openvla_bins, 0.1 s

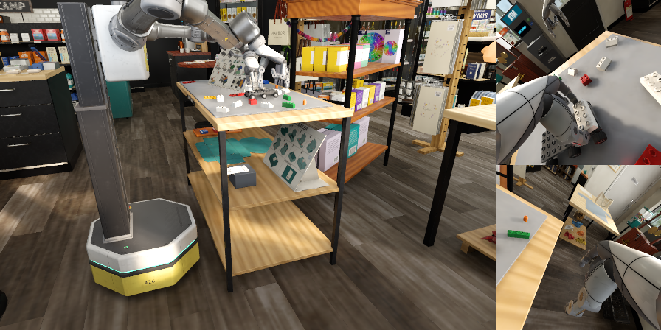R 96 -298 1178, 2 92 38, 100 -4 6, 55, tips 11 2 134, 16 100 136, 7 47 80, -11 44 71. L 17 -403 1633, 2 92 39, -35 -36 86, 39, tips 12 -12 134, 17 -86 135, 7 -49 68, -11 -47 60. Base. Camera 1167, -2 -92 -38

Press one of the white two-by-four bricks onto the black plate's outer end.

128 128 128 128 128 128 135 128 128 128 128 128 128 128 128 128 128 128 128 127 131 129 128 128 128 59 128 127 127 128 129 127 128 128 128 128 128 128 128 128 128
